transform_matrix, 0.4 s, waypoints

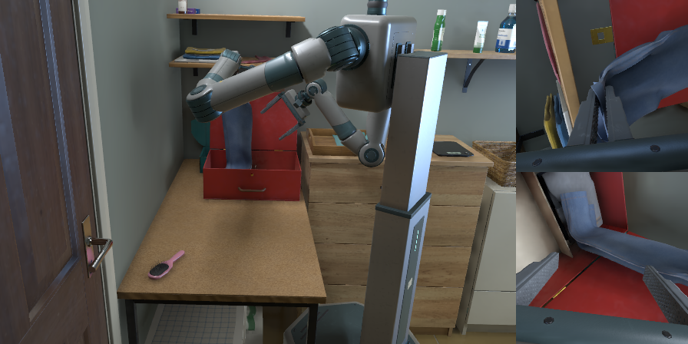R 508 -101 1081, 74 6 -67, 67 6 74, 128. L 688 -60 1273, 53 -77 -35, -20 29 -94, 12. Base. Camera -532 1492 1548, 54 -77 -34, -81 -58 2
right matrix: -0.082 0.671 0.737 0.508 0.997 0.057 0.059 -0.101 -0.003 0.739 -0.673 1.081; gripper: 0.128
left matrix: -0.826 -0.195 0.529 0.688 -0.564 0.289 -0.774 -0.060 -0.002 -0.937 -0.348 1.273; gripper: 0.012
base: 0.000 0.000 0.000

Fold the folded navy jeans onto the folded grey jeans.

left matrix: -0.826 -0.205 0.525 0.673 -0.564 0.297 -0.771 -0.037 0.003 -0.933 -0.361 1.302; gripper: 0.003
